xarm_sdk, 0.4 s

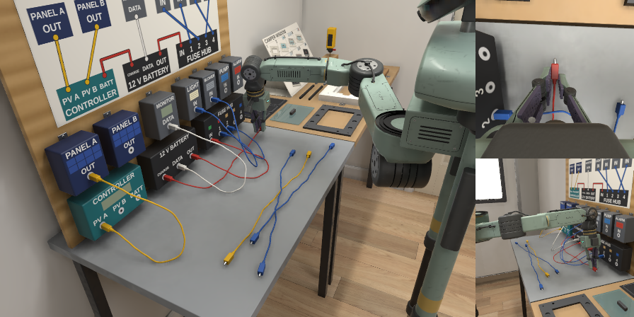R 748 -317 49, 2 -23 -97, -100 -4 -1, 12. Base. Camera 174 795 648, 45 -73 -51, -87 -49 -6
arm.set_servo_cartesian([748.2, -316.9, 49.0, -179.2, -13.3, -88.2])
arm.set_gripper_position(85)
base.move(0.0, 0.0, 0.0)

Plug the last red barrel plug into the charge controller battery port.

arm.set_servo_cartesian([637.0, -267.0, 49.6, -180.8, -12.2, -75.5])
arm.set_gripper_position(1)
